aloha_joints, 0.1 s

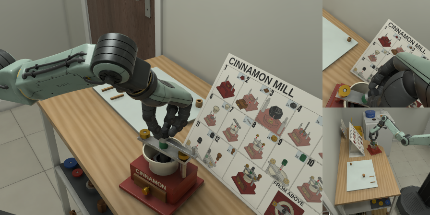R joints 66 54 60 33 -95 -51, 478 -606 178, 2 3 -100, 99 -10 1, 11, tips 19 40 148, 31 70 150, 8 69 149, -13 51 67. Torso joints 588. Base. Camera 47 -1087 668, 55 63 -55, 75 -66 0
[1.160, 0.949, 1.050, 0.582, -1.650, -0.893, 0.09, 0.019, 0.040, 0.148, 0.031, 0.070, 0.150, 0.008, 0.069, 0.149, -0.013, 0.051, 0.067, 0.588, 0.000, 0.000, 0.000]

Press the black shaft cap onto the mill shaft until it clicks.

[1.158, 0.950, 1.048, 0.579, -1.654, -0.890, 0.00, 0.019, 0.039, 0.148, 0.031, 0.070, 0.149, 0.007, 0.069, 0.149, -0.013, 0.051, 0.068, 0.587, 0.000, 0.000, 0.000]
